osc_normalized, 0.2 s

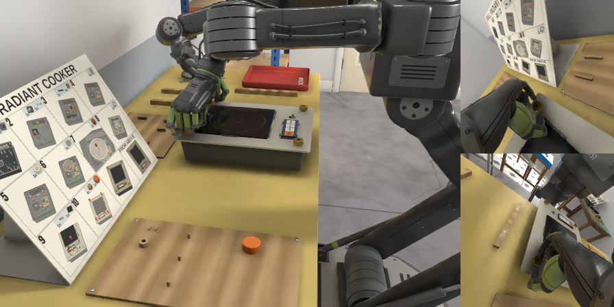R 500 -107 68, 0 0 -100, -98 19 0, 21, tips 16 22 106, 17 72 108, 6 44 74, -10 40 66, -22 39 59. L 501 102 67, 0 1 -100, -52 -85 0, 20, tips 17 -22 106, 17 -71 108, 7 -43 74, -10 -40 66, -21 -39 59. Base. Camera 230 984 506, 16 -87 -47, -98 -18 0

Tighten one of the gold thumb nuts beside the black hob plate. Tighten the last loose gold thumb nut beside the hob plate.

[0.005, 0.001, -0.002, 0.000, 0.000, 0.000, 0.56, 0.000, 0.000, 0.000, 0.000, 0.000, 0.000, 0.000, 0.000, 0.000, 0.000, 0.000, 0.000, 0.000, 0.000, 0.000, 0.002, 0.001, 0.000, 0.000, 0.000, 0.000, 0.57, 0.000, 0.000, 0.000, 0.000, 0.000, 0.000, 0.000, 0.000, 0.000, 0.000, 0.000, 0.000, 0.000, 0.000, 0.000, 0.000, 0.000, 0.000]
